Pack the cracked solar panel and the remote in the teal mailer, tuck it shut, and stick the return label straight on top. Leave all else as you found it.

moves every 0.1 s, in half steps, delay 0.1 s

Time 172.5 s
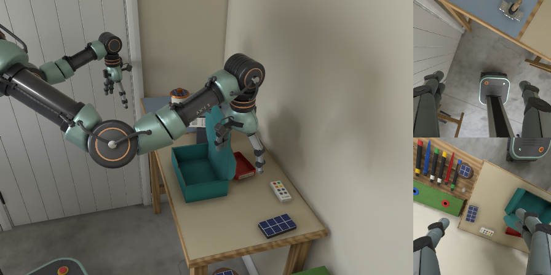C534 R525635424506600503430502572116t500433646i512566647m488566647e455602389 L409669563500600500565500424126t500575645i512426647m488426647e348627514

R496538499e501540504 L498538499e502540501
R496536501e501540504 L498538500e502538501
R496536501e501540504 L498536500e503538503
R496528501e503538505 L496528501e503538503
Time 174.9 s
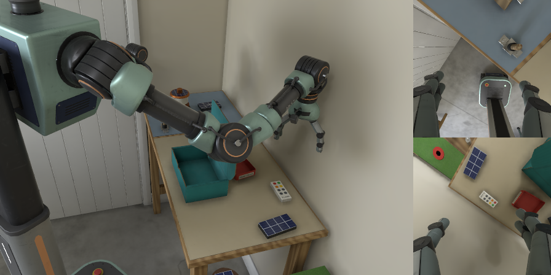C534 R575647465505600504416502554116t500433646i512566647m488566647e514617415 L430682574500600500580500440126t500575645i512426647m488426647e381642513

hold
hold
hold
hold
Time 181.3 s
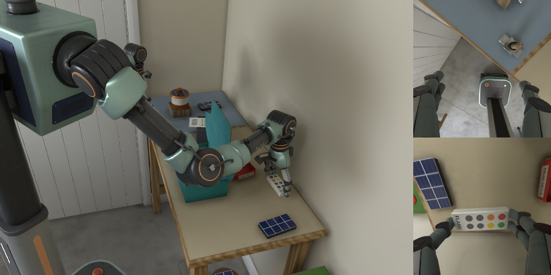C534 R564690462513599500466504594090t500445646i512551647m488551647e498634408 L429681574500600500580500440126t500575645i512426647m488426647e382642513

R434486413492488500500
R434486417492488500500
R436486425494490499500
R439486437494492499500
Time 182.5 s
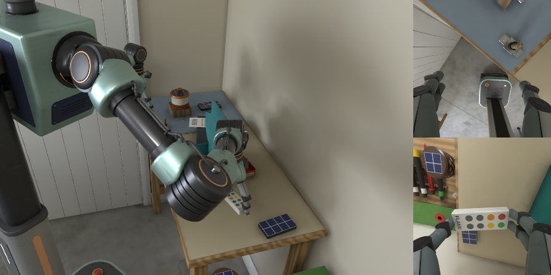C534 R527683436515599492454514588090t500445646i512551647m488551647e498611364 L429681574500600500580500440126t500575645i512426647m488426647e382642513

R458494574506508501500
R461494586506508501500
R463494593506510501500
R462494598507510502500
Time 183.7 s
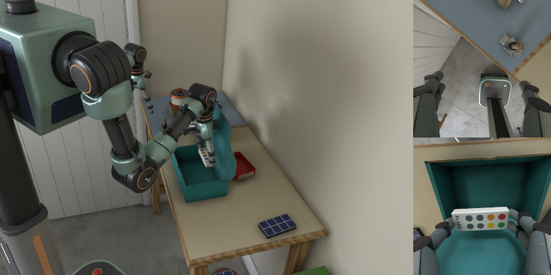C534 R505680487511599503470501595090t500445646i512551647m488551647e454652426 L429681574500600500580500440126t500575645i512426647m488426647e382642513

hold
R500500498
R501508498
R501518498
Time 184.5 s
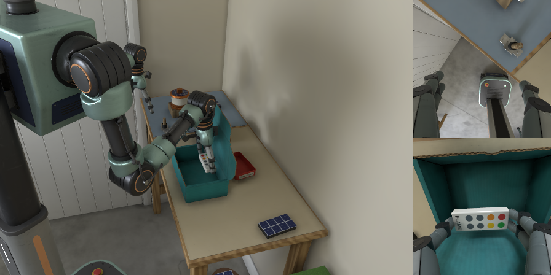C534 R506688487512599504470500595090t500445646i512551647m488551647e453653423 L429681574500600500580500440126t500575645i512426647m488426647e382642513

R506556501
R504548501
R504536499
R502526500
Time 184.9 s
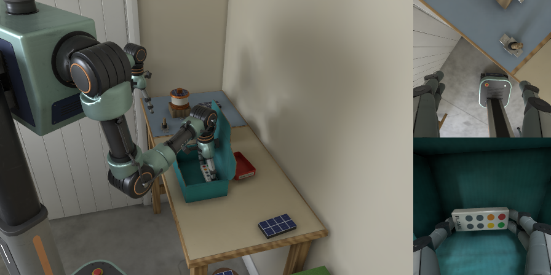C534 R507701487512599504470500595090t500445646i512551647m488551647e453653421 L429681574500600500580500440126t500575645i512426647m488426647e382642513

R500516500
R500508500
R500504498
R500500498
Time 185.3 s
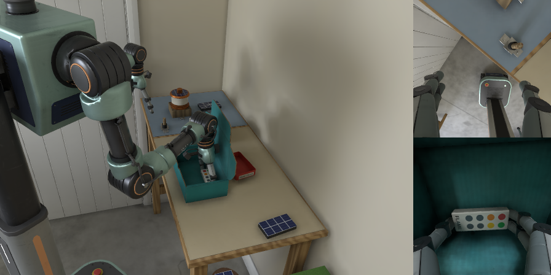C534 R508706487512599504470500595090t500445646i512551647m488551647e453653421 L429681574500600500580500440126t500575645i512426647m488426647e382642513

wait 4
R500500498
hold
hold
Rt500511500i500491500m500491500 L482490502504506499500
R500498498t500502500i500498500m500498500 L461480508505514497500
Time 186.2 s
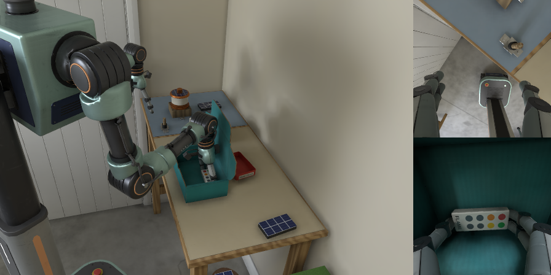C534 R508706487512599504470500595090t500445646i512551647m488551647e454653421 L429681574500600500580500440126t500575645i512426647m488426647e382642513

Rt500499500i500501500m500501500 L435470514509524496500
Rt500498500i500503500m500503500 L416462520513532495500
R498496499t500497500i500504500m500504500 L409458522515534494500
R498492499t500495500i500506500m500506500 L409458522513534495500
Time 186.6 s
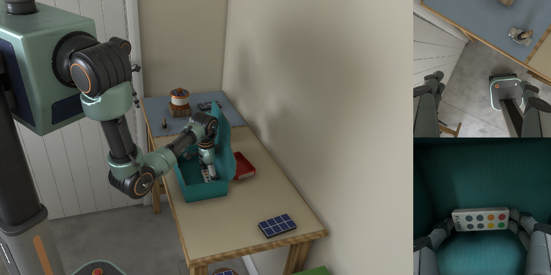C534 R508706487512599504470500595095t500442645i512554647m488554647e454653421 L414674578505600508566503425126t500575645i512426647m488426647e370646514

R496482499t500495500i500507500m500507500 L411460522511534495500
R496468499 L415462521511532495500
R491444498t500499500 L433468514510524498500
R489420497 L456478507506516499500
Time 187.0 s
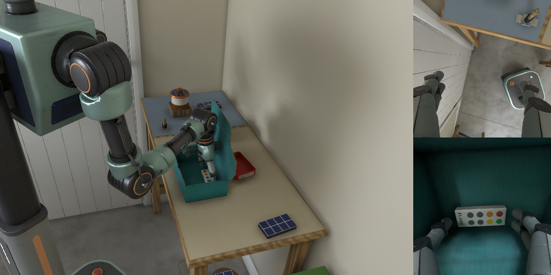C534 R507701487512599504470500595106t500437646i512561647m488560647e453653421 L395666583511598516546509412126t500575645i512426647m488426647e344645521

R485408499505504503500 L480488501502508500500
R483408508510506506500
R477416522522512513500
R469428534531520519500
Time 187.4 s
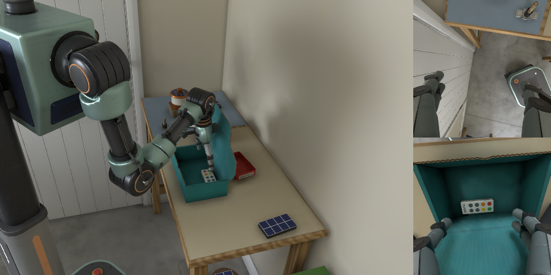C534 R504681489510599510474493596107t500437645i512561647m488561647e454653423 L392664584512598517542510410126t500575645i512426647m488426647e334642523

R465432542538524522500
R461436544541524523500
R460436545543526524500
R461440544541524525500 L500498498
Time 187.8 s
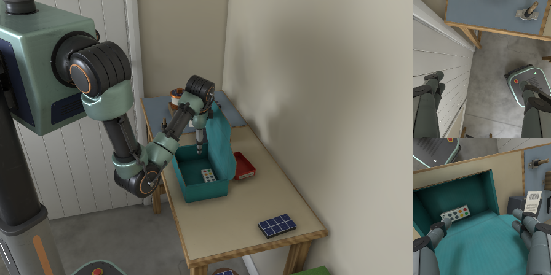C534 R496667499498593537494463593107t500437645i512561647m488561647e457653421 L392664584512598517542510410126t500575645i512426647m488426647e334642523

R471454534531518519500
R480470521521512511500
R490484509512506505500
R496494501
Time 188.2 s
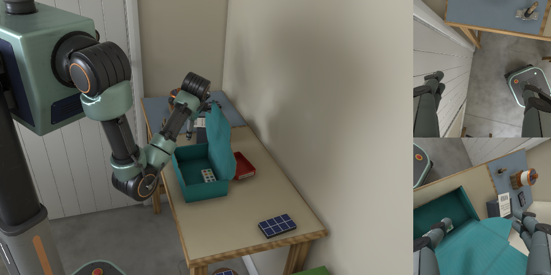C534 R490658506493583556511445583107t500437645i512561647m488561647e457653419 L392664584512598517542510410126t500575645i512426647m488426647e334642523

hold
hold
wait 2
L497496497
hold
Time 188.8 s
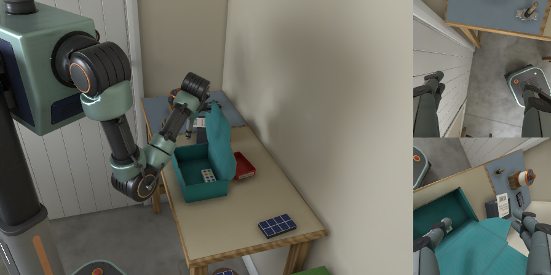C534 R490658506493582556511444582107t500437645i512561647m488561647e456653418 L392664584512598517542510410126t500575645i512426647m488426647e334642523

hold
hold
B500501498
B500503492
B501507484
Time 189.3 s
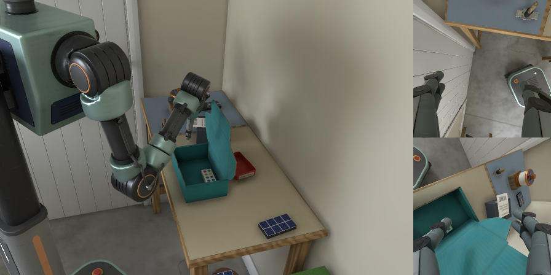C534 R490658506493582556512445582107t500437645i512561647m488561647e456653418 L392664584512598517542510410126t500575645i512426647m488426647e334642524

R500498498 B501511475
B501515466
B502518458
B502521451
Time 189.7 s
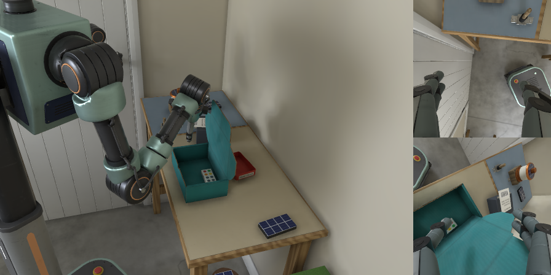C534 R492658501497582557517445581107t500437645i512561647m488561647e452653416 L400664586513598516535510407126t500575645i512426647m488426647e337642530

B503524445
B503526440
B504529433
B504531427
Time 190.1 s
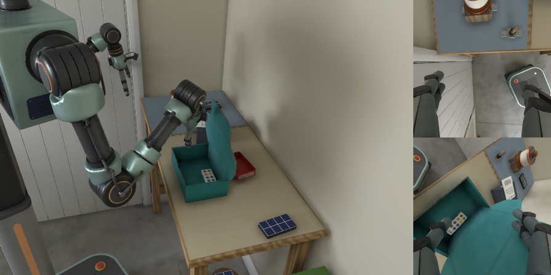C534 R494658491506582557530444577107t500437645i512561647m488561647e441653413 L417664589516598514519510402126t500575645i512426647m488426647e347642544

B504532425
B504533423
B505534419
B505535418
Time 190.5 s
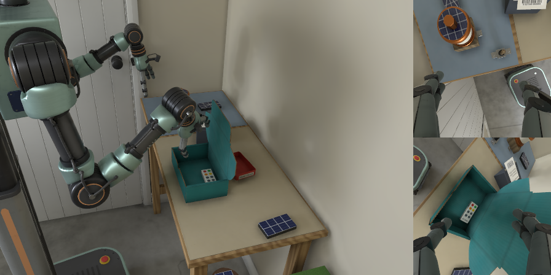C534 R494658476519582554547444568107t500437645i512561647m488561647e425653412 L441664589518598510497510401126t500575645i512426647m488426647e363642561

B505535418
B505535418
B505534420
B504532425
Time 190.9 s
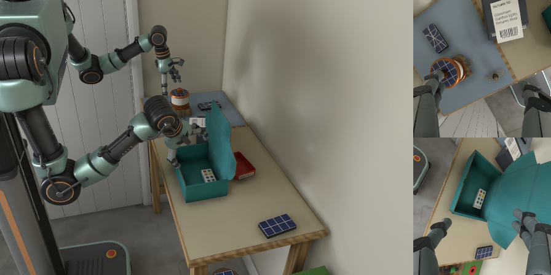C534 R490658459532582547563444555107t500437645i512561647m488561647e408653414 L467664582520598505472510405126t500575645i512426647m488426647e385642574

B504531427
B504529431
B504527437
B503524444
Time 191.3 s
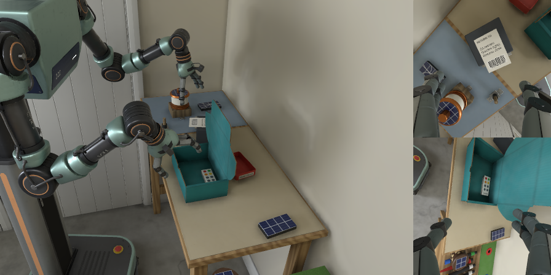C534 R484658446542582539573444539107t500437645i512561647m488561647e393653420 L489664570521598500452510413126t500575645i512426647m488426647e406642582

B502521449
B502518457
B501515465
B501511474
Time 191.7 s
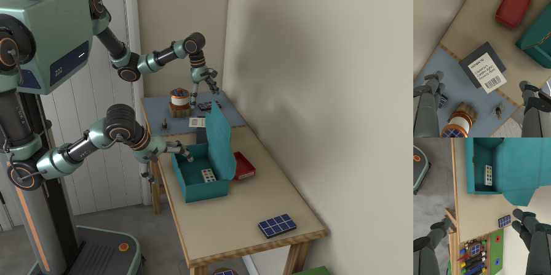C534 R478658437547582532579445527107t500437645i512561647m488561647e384653426 L502664560520598497439510422126t500575645i512426647m488426647e422642584

R498500499 B501508481
B500504491
hold
hold
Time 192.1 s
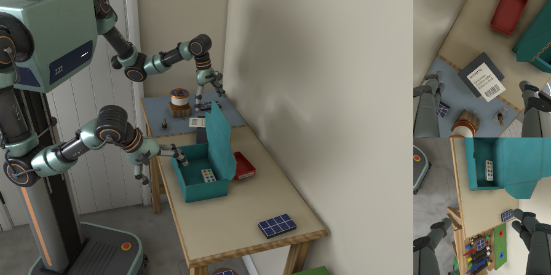C534 R475658434549582529580445523107t500437645i512561647m488561647e381653429 L507664555520598496434510425126t500575645i512426647m488426647e428642584

hold
hold
hold
L507508521500506502500
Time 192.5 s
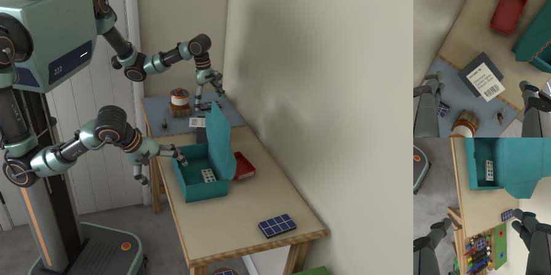C534 R475658434549582529580445523107t500437645i512561647m488561647e381653429 L506664555520598496434510425126t500575645i512426647m488426647e428642584

L515518544503512503500
L523528570504520507500
L530536587504524509500
L528538596504524509500
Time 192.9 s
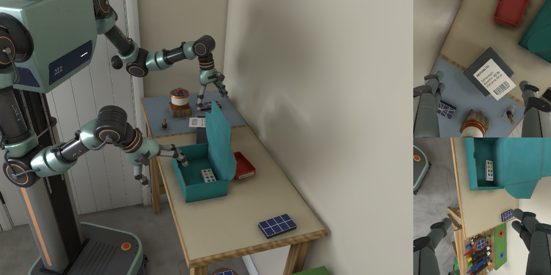C534 R475658434549582529580444523107t500437645i512561647m488561647e381653429 L510668564516599496427509432126t500575645i512426647m488426647e429638591

L520536598504524507500
L509532603504524507500
L496528602505520505500
L488526604505518505500
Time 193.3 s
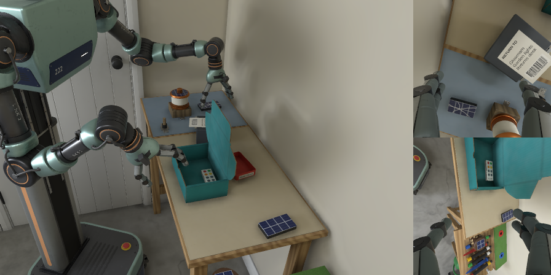C534 R475658434549582529580445523107t500437645i512561647m488561647e381653429 L514676586509600496416505447126t500575645i512426647m488426647e431630601

L483524607503516505500
L482522605503516505500
L482524601503516505500
L482530595503516505500
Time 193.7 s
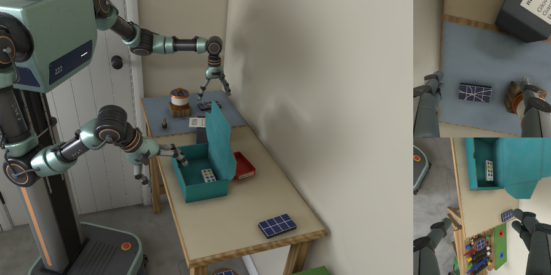C534 R475658435549582529580445523107t500437645i512561647m488561647e381653429 L512682609504600497409503458126t500575645i512426647m488426647e429622609

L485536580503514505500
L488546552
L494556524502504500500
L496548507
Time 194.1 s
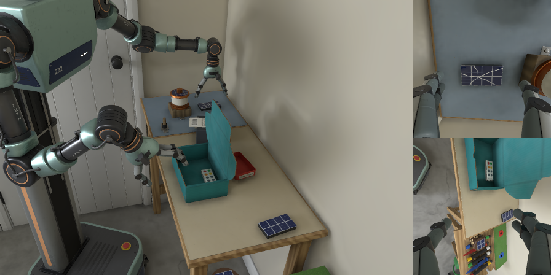C534 R475658435549582529580445523107t500437645i512561647m488561647e381653429 L508691627500600499406499467126t500575645i512426647m488426647e432621609

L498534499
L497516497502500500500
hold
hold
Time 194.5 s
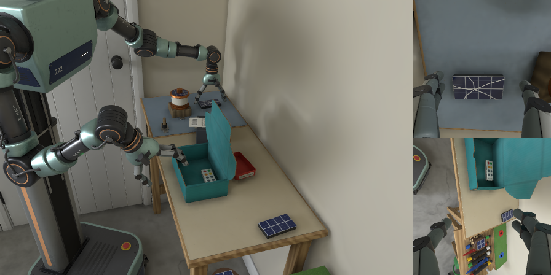C534 R475658434549582529580445523107t500437645i512561647m488561647e381653429 L508700628500600499405500468126t500575645i512426647m488426647e434623606

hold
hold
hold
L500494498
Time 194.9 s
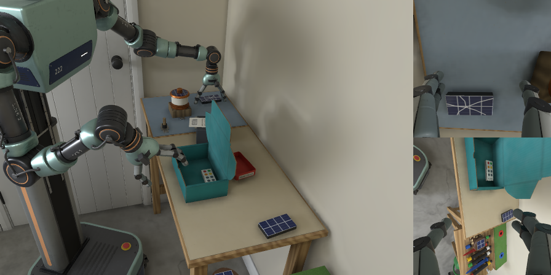C534 R475658434549582529580445523107t500437645i512561647m488561647e381653429 L508700628500600499405500468126t500575645i512426647m488426647e433623606

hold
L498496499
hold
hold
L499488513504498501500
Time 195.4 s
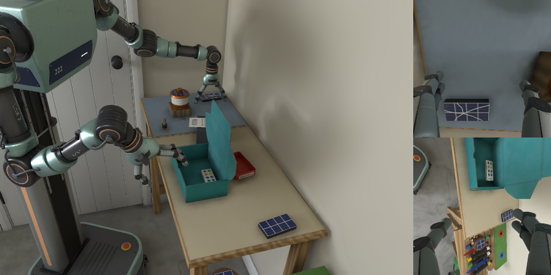C534 R475658434549582529580445523107t500437645i512561647m488561647e381653429 L508699628500600499405500468126t500575645i512426647m488426647e433623606

L499476529509498504500
L500460549514496505500
L500450566518496506500
L500446574520496507500
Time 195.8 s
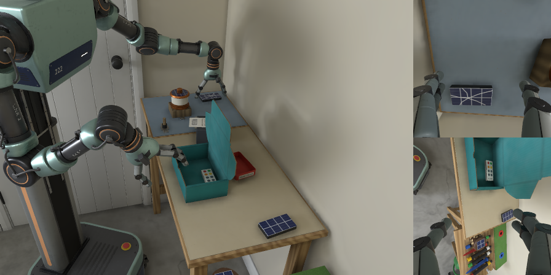C534 R475658434549582529580445523107t500437645i512561647m488561647e381653429 L509694636497600507406500466126t500575645i512426647m488426647e435621607

L499450570520496507500
L500460551515496504500
L499474529511498503500
L497486515
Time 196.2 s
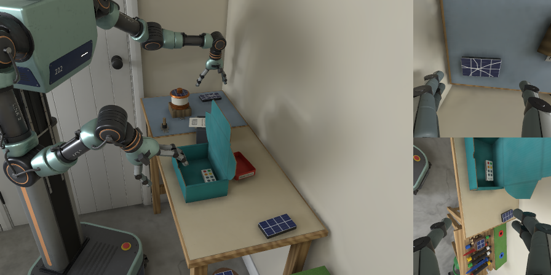C534 R475658435549582529580445523107t500437645i512561647m488561647e381653429 L509685650492598519407500463126t500575645i512426647m488426647e440616607

L497494503
hold
hold
R498500499 L498498499
R498508499e502510501 L498506499e505510497
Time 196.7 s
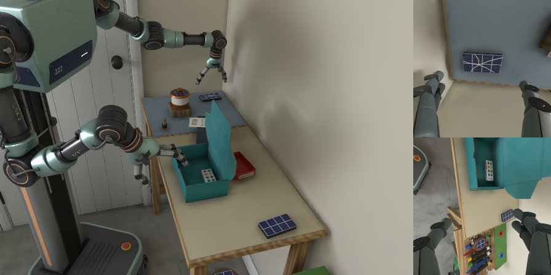C534 R475658434549582529580445523107t500437645i512561647m488561647e381653429 L509684651492597521407500463126t500575645i512426647m488426647e441615607

R498524499e502526501 L498522499e503526497
R498540499e500538500 L497538497e503540497
R498548499e497542503 L497546497e505544495
R498546499e497542503 L498546499e507542494
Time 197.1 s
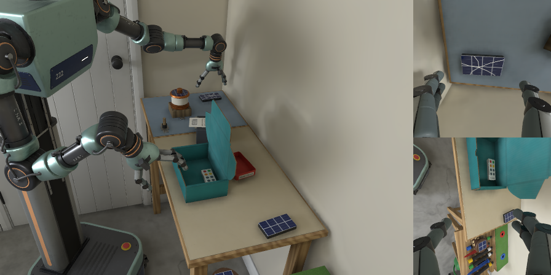C534 R475663434549582529580445523107t500437645i512561647m488561647e380658429 L509689651492597521407500463126t500575645i512426647m488426647e442620607

R498542499e500540502 L498540499e505540495
R498532499e506538499 L498530499e502538500
R498514499e510530498 L498514499e499530504
hold
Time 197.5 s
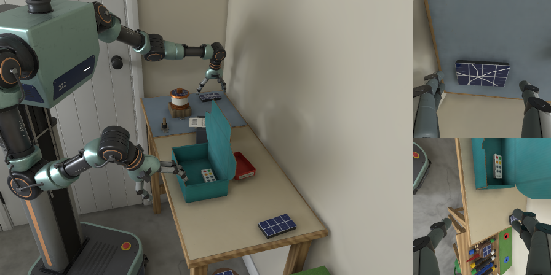C534 R475673435549582529580445523107t500437645i512561647m488561647e380667430 L509699651492597521407500463126t500575645i512426647m488426647e442629607

hold
hold
hold
L496512499
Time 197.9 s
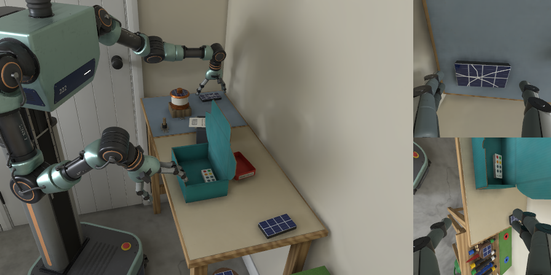C534 R475673435549582529580444523107t500437645i512561647m488561647e381668429 L509699651492597521407500463126t500575645i512426647m488426647e441631607

L496524501
R498500499 L495526503
L495524505
L497518503
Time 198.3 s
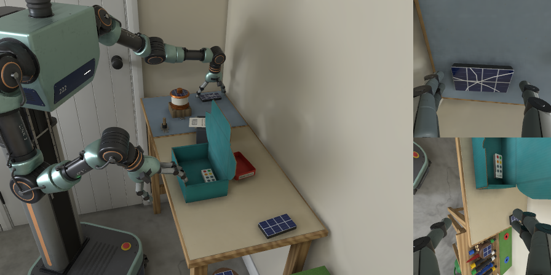C534 R475673434549582529580445523107t500437645i512561647m488561647e381668429 L509704652492597521407500463126t500575645i512426647m488426647e443631606

L496510501
hold
hold
hold
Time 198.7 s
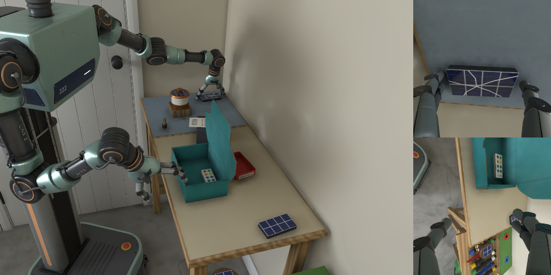C534 R475673434549582529580445523107t500437645i512561647m488561647e381668429 L508707653492597521407500463126t500575645i512426647m488426647e444631604

L497496497t500495500i500505500m500505500
L499496496
Lt500495500i500505500m500505500
L497498497t500496500i500504500m500504500
Lt500496500i500505500m500505500
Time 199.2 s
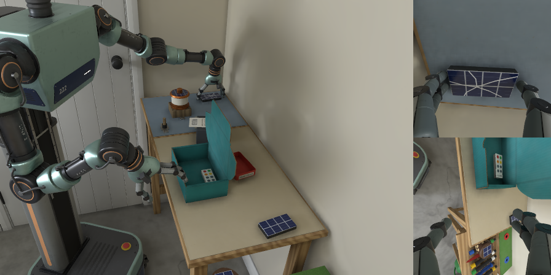C534 R475673434549582529580445523107t500437645i512561647m488561647e381668429 L509707653492597521407500463120t500569646i512432647m488432647e445631604

Li500505500m500504500
Lt500497500i500505500m500504500
Li500505500m500504500
Lt500497500i500506501m500504500
Lt500497500i500506501m500504500
